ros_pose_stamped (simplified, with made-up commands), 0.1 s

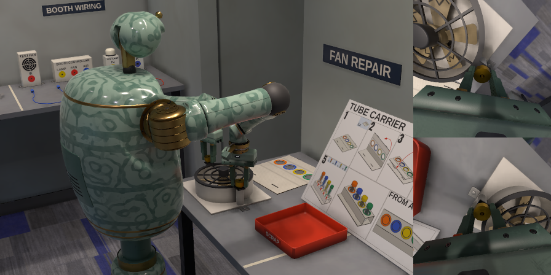R 385 -20 88, 0 0 -100, -66 75 0, 34. L 406 226 89, 0 0 -100, -30 95 0, 33. Base. Camera -536 -1469 911, 45 82 -36, 87 -50 -4
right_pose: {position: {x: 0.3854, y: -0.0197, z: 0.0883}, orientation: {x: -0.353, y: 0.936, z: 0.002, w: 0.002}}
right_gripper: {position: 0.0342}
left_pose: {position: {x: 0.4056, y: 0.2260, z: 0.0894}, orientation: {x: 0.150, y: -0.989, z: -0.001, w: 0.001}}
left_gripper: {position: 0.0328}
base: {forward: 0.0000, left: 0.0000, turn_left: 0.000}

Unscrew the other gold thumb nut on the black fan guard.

right_pose: {position: {x: 0.3869, y: -0.0196, z: 0.0888}, orientation: {x: -0.369, y: 0.929, z: 0.002, w: -0.002}}
right_gripper: {position: 0.0004}
left_pose: {position: {x: 0.4050, y: 0.2259, z: 0.0899}, orientation: {x: 0.169, y: -0.986, z: -0.001, w: -0.002}}
left_gripper: {position: 0.0001}
base: {forward: 0.0002, left: 0.0001, turn_left: 0.000}
